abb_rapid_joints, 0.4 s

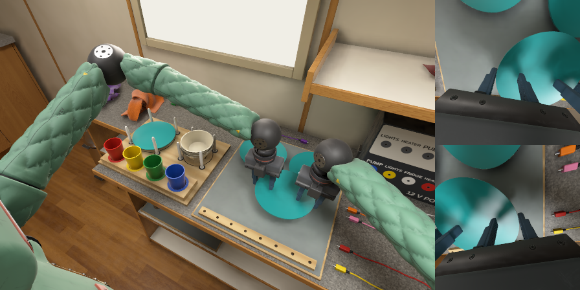R joints 99 68 -95 120 -83 88 -128, 652 -346 95, 0 8 -100, 0 -100 -8, 45. L joints 110 10 -106 102 -73 70 -93, 651 -200 95, 0 -8 -100, 0 -100 8, 45. Torso joints 508. Base. Camera 137 -334 765, 62 37 -69, 49 -87 -3
T_ROB_R: MoveAbsJ [99.4,67.7,-94.9,120.0,-83.0,87.8,-127.8], vmax, fine, tool0;
T_ROB_R: g_MoveTo 44.6;
T_ROB_L: MoveAbsJ [110.1,10.1,-106.1,102.3,-73.1,69.6,-93.0], vmax, fine, tool0;
T_ROB_L: g_MoveTo 45.3;
Set_torso [508.0];
Set_base [0.0,0.0,0.0];

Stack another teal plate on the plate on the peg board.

T_ROB_R: MoveAbsJ [100.6,57.6,-94.0,119.8,-81.0,86.9,-118.1], vmax, fine, tool0;
T_ROB_R: g_MoveTo 43.5;
T_ROB_L: MoveAbsJ [112.0,20.7,-106.6,108.5,-72.6,70.9,-97.6], vmax, fine, tool0;
T_ROB_L: g_MoveTo 44.2;
Set_torso [509.8];
